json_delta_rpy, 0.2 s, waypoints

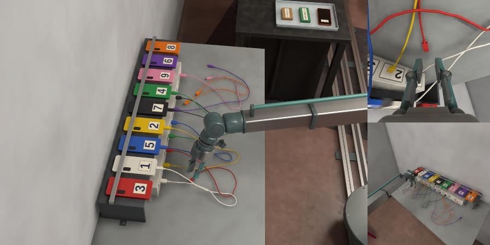R 977 264 62, 27 25 -93, -68 73 0, 25. Base. Camera 903 1226 1434, 8 -66 -75, -99 -11 0

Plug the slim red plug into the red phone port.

{"arm": {"position": {"x": 1.3, "y": -8.7, "z": -29.7}, "rotation": {"roll": 0.0, "pitch": 0.0, "yaw": 5.6}}, "base": {"forward": 0.0, "left": 0.4, "turn_left": 0.0}}
